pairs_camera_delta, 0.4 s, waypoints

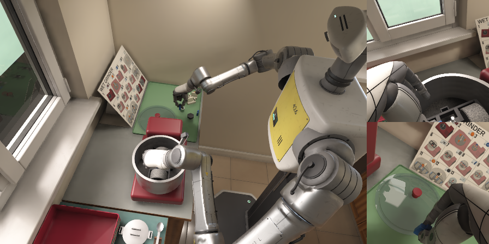R -18 -96 1384, -2 72 69, -99 -13 11, 0, tips 17 41 134, 18 61 135, 7 47 75, -11 43 66. L -111 153 971, -5 32 95, 100 10 2, 26, tips 14 -22 134, 16 -80 135, 7 -47 79, -11 -43 71. Base. Camera 1101, 8 -65 -76

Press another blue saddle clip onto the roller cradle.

R: position x=-21 y=+4 z=-105 rotation rx=-17.4 ry=+18.9 rz=+1.5 thumb thumb_x=+1 thumb_y=+15 thumb_z=-6 index index_x=+2 index_y=-15 index_z=-6 middle middle_x=+0 middle_y=+0 middle_z=-5 ring ring_x=+0 ring_y=+1 ring_z=-4 | L: position x=-12 y=-12 z=-27 rotation rx=+16.6 ry=+2.2 rz=+0.5 grip=-1 thumb thumb_x=+0 thumb_y=+0 thumb_z=+0 index index_x=+0 index_y=+1 index_z=+0 middle middle_x=+0 middle_y=+0 middle_z=+1 ring ring_x=+0 ring_y=+0 ring_z=+1 | base forward=+0 left=+0 turn_left=+0.0
